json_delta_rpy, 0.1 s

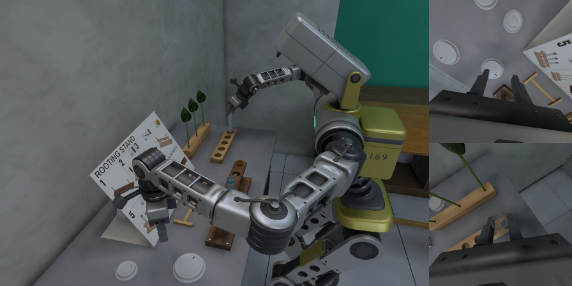R 488 -362 136, 54 -20 -82, -35 -94 0, 27. L 474 410 155, 0 0 -100, 49 -87 0, 48. Base. Camera 171 854 722, 27 -81 -52, -96 -29 -4

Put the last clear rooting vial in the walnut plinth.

{"right": {"position": {"x": 1.5, "y": 13.1, "z": 15.7}, "rotation": {"roll": 0.0, "pitch": 0.0, "yaw": 2.4}, "grip": 0.21}}
